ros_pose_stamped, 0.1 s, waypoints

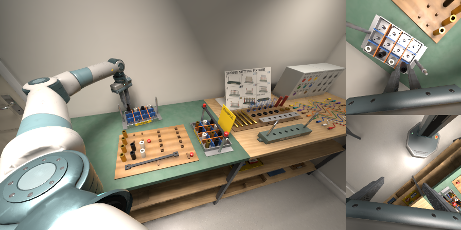R 444 -274 329, 0 0 -100, 0 100 0, 128. L 504 730 119, 0 -1 -100, -99 -16 0, 23. Base. Head 37 39. Camera 123 54 604, 62 47 -63, 60 -80 0
right_pose: {position: {x: 0.4442, y: -0.2739, z: 0.3294}, orientation: {x: 0.000, y: -1.000, z: 0.000, w: 0.001}}
right_gripper: {position: 0.1280}
left_pose: {position: {x: 0.5043, y: 0.7295, z: 0.1190}, orientation: {x: 0.763, y: -0.646, z: 0.002, w: 0.004}}
left_gripper: {position: 0.0232}
base: {forward: 0.0000, left: 0.0000, turn_left: 0.000}
head: {pan: 0.644, tilt: 0.679}

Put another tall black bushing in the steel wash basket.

right_pose: {position: {x: 0.4437, y: -0.2743, z: 0.3295}, orientation: {x: 0.000, y: -1.000, z: 0.000, w: 0.001}}
left_pose: {position: {x: 0.5097, y: 0.7484, z: 0.1163}, orientation: {x: 0.761, y: -0.648, z: 0.001, w: 0.003}}
left_gripper: {position: 0.0147}
base: {forward: 0.0002, left: -0.0001, turn_left: -0.001}
head: {pan: 0.639, tilt: 0.680}
